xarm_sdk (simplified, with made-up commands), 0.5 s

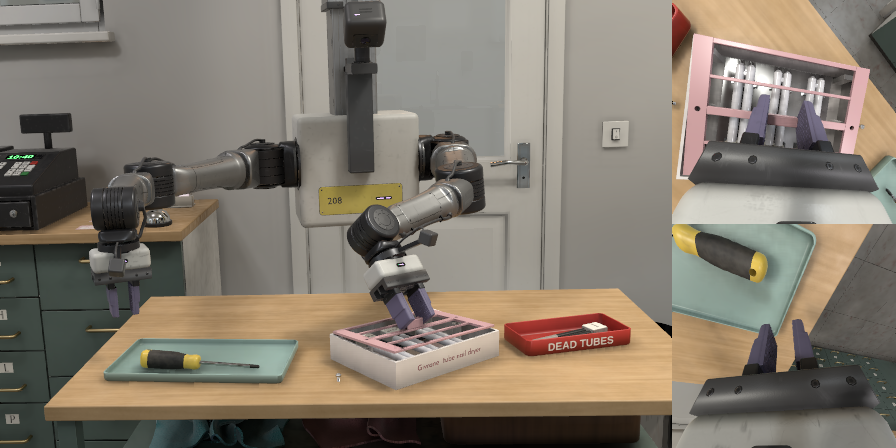R 647 -509 100, 0 0 -100, 27 -96 0, 23. L 743 -18 76, 59 29 -75, 47 -88 3, 35. Base. Camera 2008 -307 496, -97 12 -19, 13 99 -3
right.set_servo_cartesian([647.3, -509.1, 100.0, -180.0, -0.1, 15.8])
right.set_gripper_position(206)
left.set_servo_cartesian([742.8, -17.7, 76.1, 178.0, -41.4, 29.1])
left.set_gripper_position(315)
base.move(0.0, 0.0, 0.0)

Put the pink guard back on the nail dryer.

right.set_servo_cartesian([647.3, -509.1, 99.9, -180.0, -0.1, 15.8])
left.set_servo_cartesian([742.3, -16.5, 65.9, 179.8, -38.2, 28.0])
left.set_gripper_position(0)
